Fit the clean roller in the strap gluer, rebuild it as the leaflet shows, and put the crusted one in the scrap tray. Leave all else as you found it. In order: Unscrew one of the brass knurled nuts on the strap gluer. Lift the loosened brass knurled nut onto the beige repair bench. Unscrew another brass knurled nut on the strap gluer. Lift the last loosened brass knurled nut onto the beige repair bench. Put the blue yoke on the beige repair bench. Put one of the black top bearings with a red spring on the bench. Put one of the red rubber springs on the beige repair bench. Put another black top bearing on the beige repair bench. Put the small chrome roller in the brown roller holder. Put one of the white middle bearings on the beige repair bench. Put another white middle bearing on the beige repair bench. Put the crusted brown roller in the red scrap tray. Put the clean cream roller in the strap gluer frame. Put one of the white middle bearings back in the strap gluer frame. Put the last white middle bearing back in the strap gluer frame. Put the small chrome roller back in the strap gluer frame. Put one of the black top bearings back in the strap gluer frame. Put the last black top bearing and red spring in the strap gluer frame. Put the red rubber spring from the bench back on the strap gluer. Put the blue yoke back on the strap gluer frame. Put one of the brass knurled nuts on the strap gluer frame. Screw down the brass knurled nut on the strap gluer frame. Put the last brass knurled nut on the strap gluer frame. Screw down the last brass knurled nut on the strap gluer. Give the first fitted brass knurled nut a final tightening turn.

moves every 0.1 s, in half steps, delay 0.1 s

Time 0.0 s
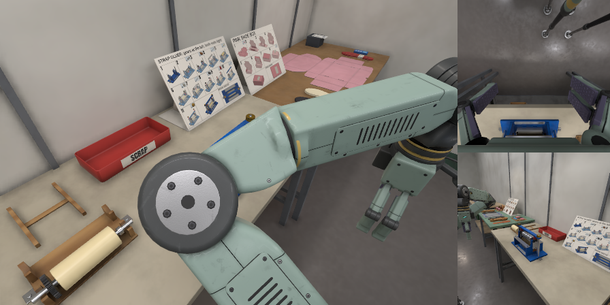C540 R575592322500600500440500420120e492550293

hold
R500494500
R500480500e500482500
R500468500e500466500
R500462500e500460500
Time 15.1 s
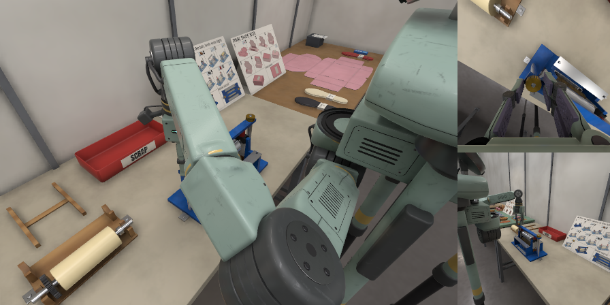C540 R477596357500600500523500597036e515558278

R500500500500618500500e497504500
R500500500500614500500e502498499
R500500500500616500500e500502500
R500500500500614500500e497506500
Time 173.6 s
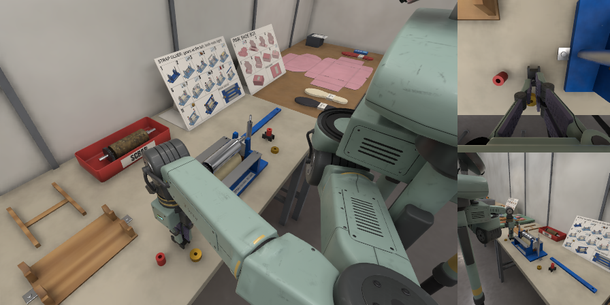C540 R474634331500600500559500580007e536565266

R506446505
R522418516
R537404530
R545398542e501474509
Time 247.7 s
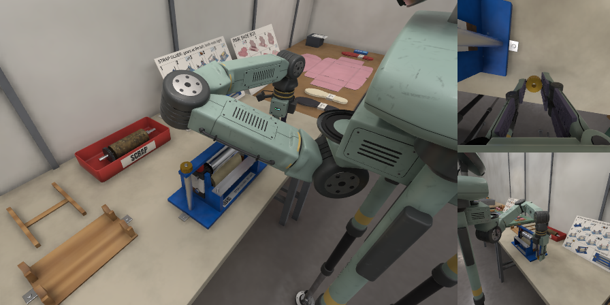C540 R543615425500600501532499595028e478558361

R462388485497438500500e514452448
R457390482498432501500e510470456
R445404478498428501500e512472445
R435418475497424500500e520460429
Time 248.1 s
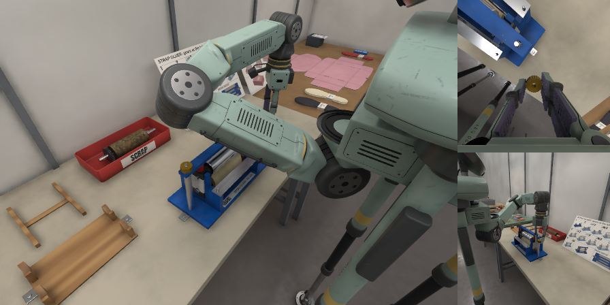C540 R533592421500600501482499598028e481550349

R434456474499432498500e519472427
R438492476500440500500e512490435
R458522483498460501500
R480534492498476501500
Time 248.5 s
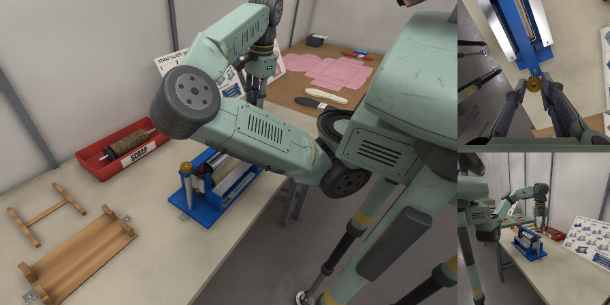C540 R520589415501600500441501581028e483547335

R493524497
R497508500501498502500
hold
R500500500
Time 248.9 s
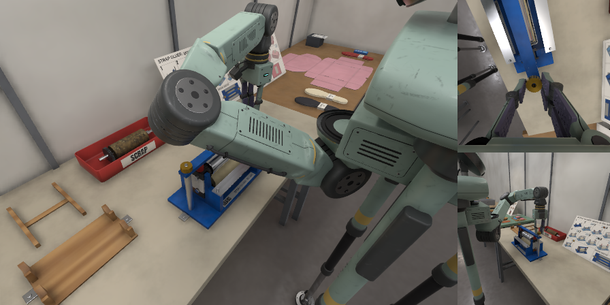C540 R520592415500600500439500579028e484547334

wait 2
R500502500
R500508500
R500510500
R500510500
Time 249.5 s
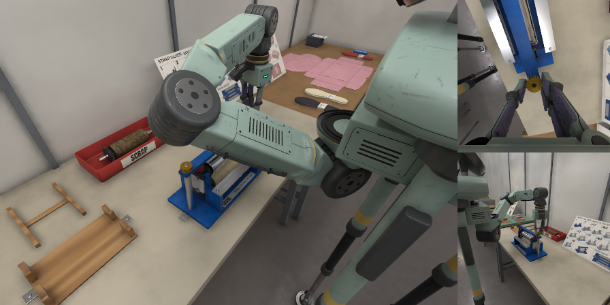C540 R520593415500600500439500579028e483547334

R500510500
R500512500
R500510500
R500506500
